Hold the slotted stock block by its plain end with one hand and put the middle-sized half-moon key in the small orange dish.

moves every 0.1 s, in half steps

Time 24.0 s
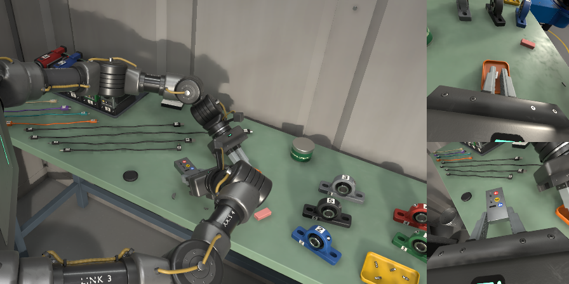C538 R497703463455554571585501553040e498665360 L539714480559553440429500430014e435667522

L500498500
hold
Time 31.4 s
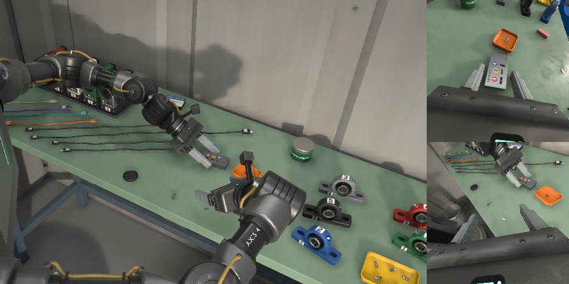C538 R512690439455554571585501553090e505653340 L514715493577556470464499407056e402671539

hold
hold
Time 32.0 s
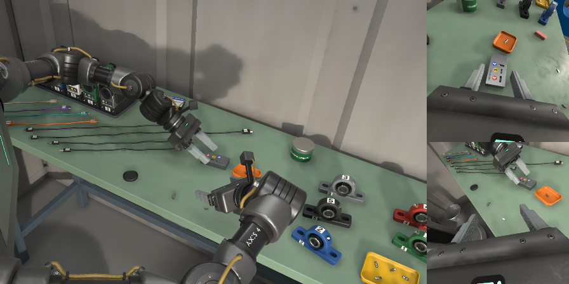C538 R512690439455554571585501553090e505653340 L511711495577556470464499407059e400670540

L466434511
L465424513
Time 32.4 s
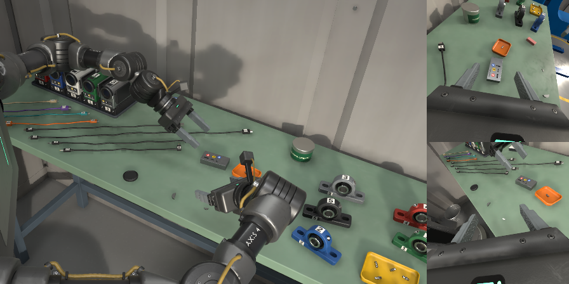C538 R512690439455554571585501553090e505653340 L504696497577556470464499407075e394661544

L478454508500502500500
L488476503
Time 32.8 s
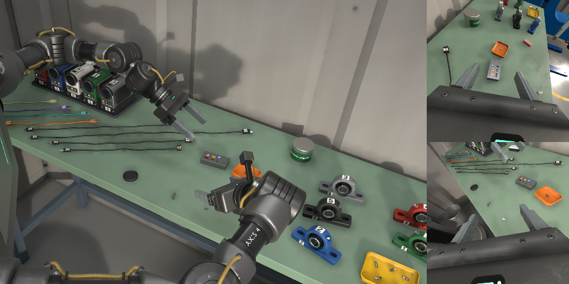C538 R512690439455554571585501553090e505653340 L502692498577556470464499407075e392658546

hold
hold
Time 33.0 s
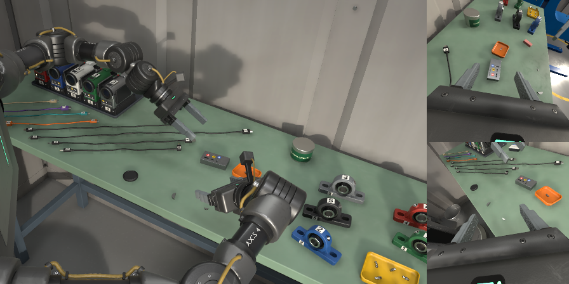C538 R512690439455554571585501553090e505653340 L502692498577556469464499407075e392658546

hold
hold
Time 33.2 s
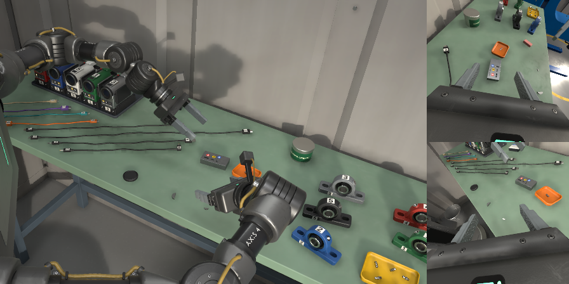C538 R512690439455554571585501553090e505653340 L502692498577556469464499407075e392658546

hold
hold
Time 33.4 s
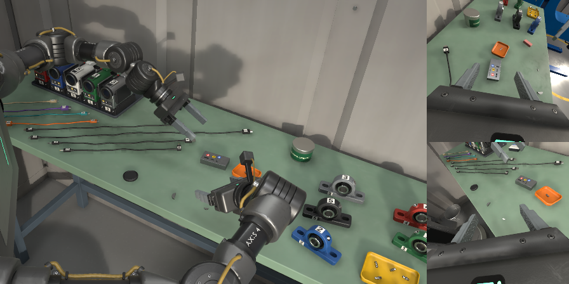C538 R512690439455554571585501553090e505653340 L502692498577556469464499407075e392658546

hold
hold
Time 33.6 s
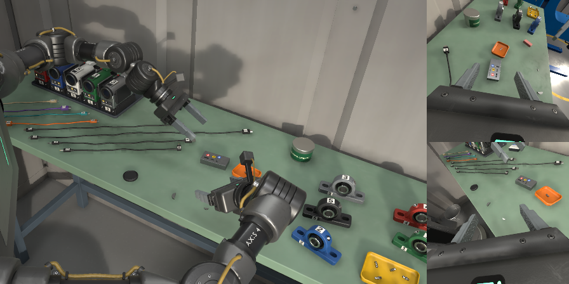C538 R512690439455554571585501553090e505653340 L502692498577556469464499407075e392658546

done
